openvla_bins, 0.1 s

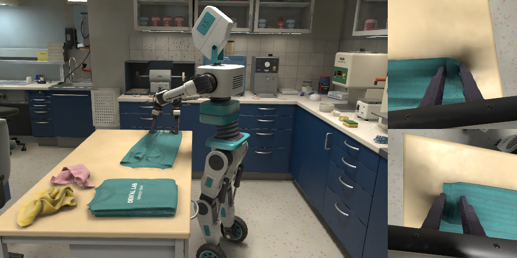R -123 24 2298, -2 98 22, 2 22 -98, 32. L -298 17 2301, -23 95 23, 5 -22 97, 31. Base. Camera 1442, 2 -96 -26

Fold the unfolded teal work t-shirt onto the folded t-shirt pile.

128 128 127 127 128 129 54 128 129 127 127 126 128 54 128 128 128
